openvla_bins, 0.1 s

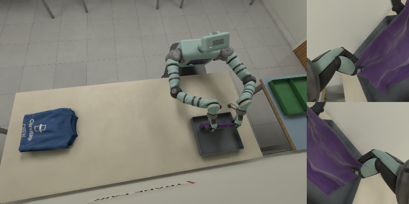R 416 185 1123, -6 44 90, 23 88 -41, 1, tips 14 36 102, 17 49 105, 4 50 104. L 594 166 1144, -6 44 90, -9 -90 43, 0, tips 13 -34 104, 16 -46 106, 4 -46 104. Base. Camera 1202, 6 -40 -92

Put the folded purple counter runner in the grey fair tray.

128 131 128 127 129 128 0 128 128 128 128 128 128 128 128 128 128 131 129 128 128 128 0 128 128 128 128 128 128 128 128 128 128 128 128
